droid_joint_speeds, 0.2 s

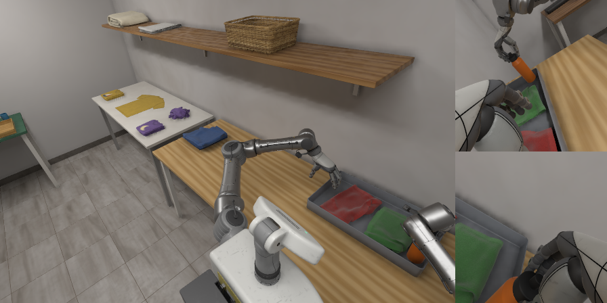R joints 66 47 -53 102 44 -86 67, 750 -181 219, 4 0 -100, 99 -9 4, 36, tips 15 27 134, 25 79 136, 6 79 135, -11 73 131. L joints 74 71 -56 102 115 -67 -29, 642 241 273, 0 0 -100, -26 96 0, 104, tips 9 10 133, 25 -112 135, 6 -113 135, -12 -114 131. Torso joints 692. Base. Camera -186 -258 1131, 43 69 -58, 81 -58 -9

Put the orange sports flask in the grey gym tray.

[-0.13, -0.03, -0.05, -0.01, -0.14, 0.09, 0.03, 0.80, 0.000, 0.000, 0.000, 0.000, 0.000, 0.000, 0.000, 0.000, 0.000, 0.000, 0.000, 0.000, 0.00, 0.00, 0.00, 0.00, 0.00, 0.00, 0.00, 0.00, 0.000, 0.000, 0.000, 0.000, 0.000, 0.000, 0.000, 0.000, 0.000, 0.000, 0.000, 0.000, 0.000, 0.000, 0.000, 0.00]
